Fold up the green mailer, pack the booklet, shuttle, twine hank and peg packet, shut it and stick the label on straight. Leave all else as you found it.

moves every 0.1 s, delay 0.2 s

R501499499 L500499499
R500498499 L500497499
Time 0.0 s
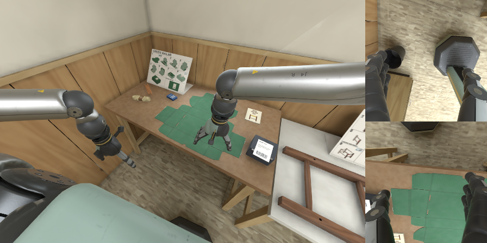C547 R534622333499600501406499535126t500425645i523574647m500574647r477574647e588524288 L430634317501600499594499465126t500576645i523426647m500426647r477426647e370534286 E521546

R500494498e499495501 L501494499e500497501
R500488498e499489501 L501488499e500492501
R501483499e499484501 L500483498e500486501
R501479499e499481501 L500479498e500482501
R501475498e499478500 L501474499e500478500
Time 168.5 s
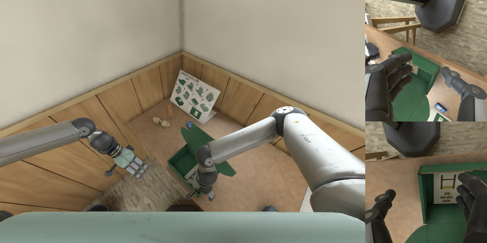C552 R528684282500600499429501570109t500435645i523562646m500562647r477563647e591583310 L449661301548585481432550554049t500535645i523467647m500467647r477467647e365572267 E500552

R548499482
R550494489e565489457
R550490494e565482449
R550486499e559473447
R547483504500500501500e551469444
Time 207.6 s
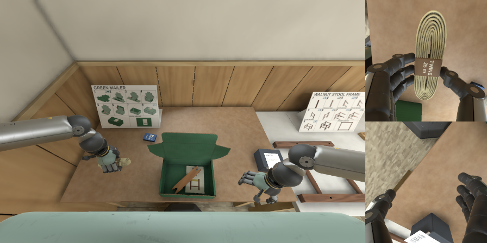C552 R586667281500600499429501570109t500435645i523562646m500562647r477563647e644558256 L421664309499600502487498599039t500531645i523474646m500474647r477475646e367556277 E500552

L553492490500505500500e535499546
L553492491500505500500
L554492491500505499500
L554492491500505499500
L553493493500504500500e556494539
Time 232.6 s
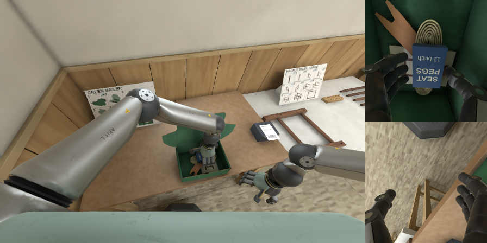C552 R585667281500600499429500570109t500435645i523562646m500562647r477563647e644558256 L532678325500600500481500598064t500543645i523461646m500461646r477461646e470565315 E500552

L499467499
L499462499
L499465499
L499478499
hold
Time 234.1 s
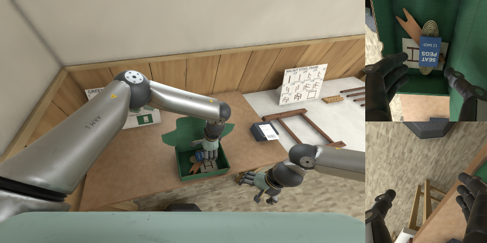C552 R585667281500600499429500570109t500435645i523562646m500562647r477563647e643558257 L532660325500600500481500598064t500542645i523461646m500461646r477461646e466554318 E500552

hold
hold
hold
hold
hold
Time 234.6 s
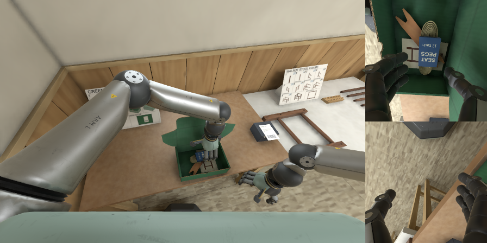C552 R585667281500600499429500570109t500435645i523562646m500562647r477563647e644558256 L532660325500600500481500598064t500542645i523461646m500461646r477461646e466554317 E500552

hold
hold
hold
hold
hold
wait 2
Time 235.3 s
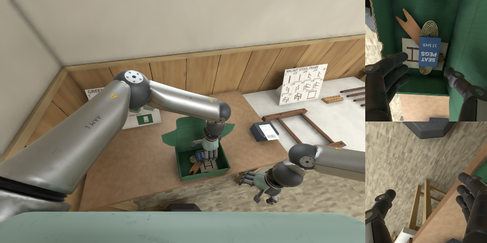C552 R585667281500600499429500570109t500435645i523562646m500562647r477563647e644558256 L532660325500600500481500598064t500542645i523461646m500461646r477461646e466554317 E500552

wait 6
R499496499e500497500 L499496499e502497499
R499489499e500490500 L499489499e502491499
R499482499e500482501 L499482499e502483500
R499476499e500479499 L499476499e501479500
R499472499e501477498 L499472499e500476500
R499477498e500479499 L499476499e501479500
R499478499e500480500 L498478498e501480500
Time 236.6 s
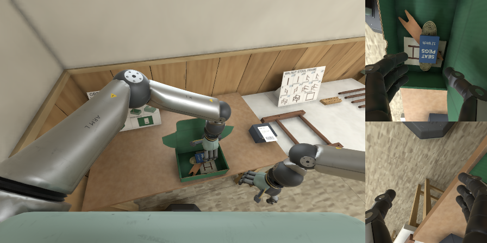C552 R585665281500600499429500570109t500435645i523562646m500562647r477563647e644556255 L532659325500600500481500598064t500542645i523461646m500461646r477461646e466552317 E500552

R499479499e500480501 L499479499e501481500
R499483499e500483501 L499483499e502484499
R498484499e500485501 L499484499e502485499
R499482499e500483501 L499482499e502484499
R499483499e500483501 L499483499e502484499
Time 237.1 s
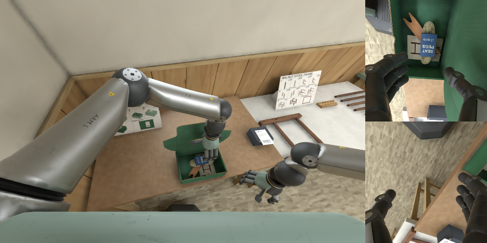C552 R585665281500600499429500570109t500435645i523562646m500562647r477563647e644556255 L532658325500600500481500598064t500542645i523461646m500461646r477461646e466552317 E500552

R499487499e499485502 L498487499e502487499
R499493499e499489503 L499493499e503492499
L499498499
hold
hold
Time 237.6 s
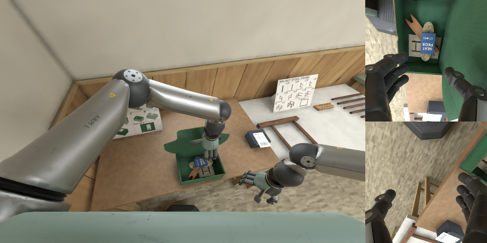C552 R585666281500600499429500570109t500435645i523562646m500562647r477563647e644558256 L532660325500600500481500598064t500542645i523461646m500461646r477461646e467554317 E500552

hold
hold
B500494500
B500483500
B500470500
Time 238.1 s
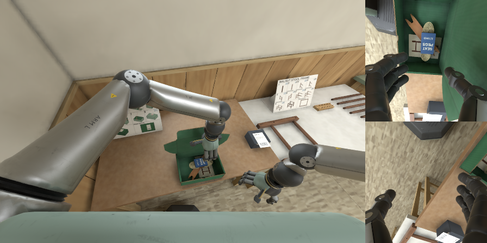C552 R585666281500600499429501570109t500435645i523562646m500562647r477563647e644558256 L532659325500600500481500598064t500542645i523461646m500461646r477461646e467554317 E500552

B500460500
B500453500
B500450500
R499499499 B500451500
B500456500
